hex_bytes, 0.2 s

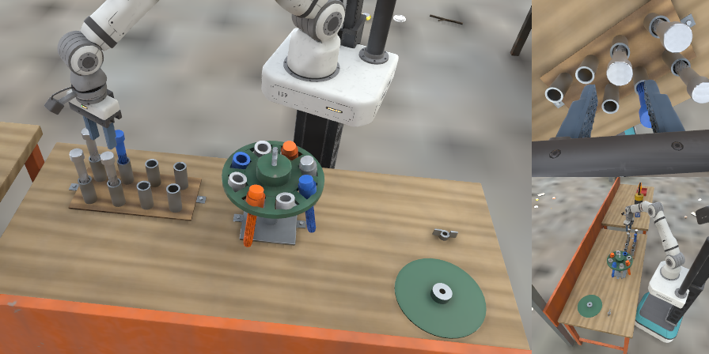R -341 765 846, 0 100 0, -84 0 55, 45. Base. Camera 992, 3 72 69, 100 -4 0

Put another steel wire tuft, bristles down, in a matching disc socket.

7FD7FE90880080080096F800800800
